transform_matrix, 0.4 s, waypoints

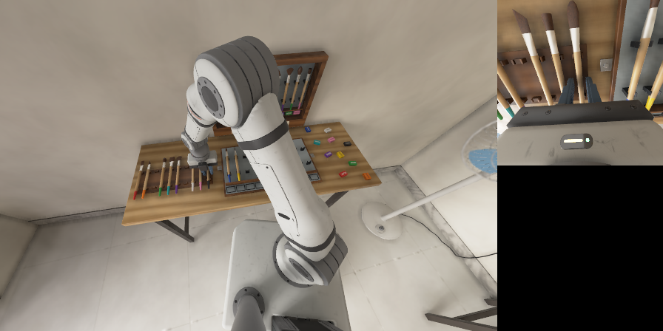R 374 370 12, -1 0 -100, 24 -97 0, 22. Base. Camera -6 155 655, 55 4 -83, 8 -100 0
matrix: 0.972 0.236 -0.007 0.374 0.236 -0.972 -0.001 0.370 -0.007 -0.001 -1.000 0.012; gripper: 0.022
base: 0.000 0.000 0.000

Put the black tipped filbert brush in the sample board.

matrix: 0.972 0.236 -0.007 0.374 0.236 -0.972 -0.001 0.371 -0.007 -0.001 -1.000 0.011; gripper: 0.000
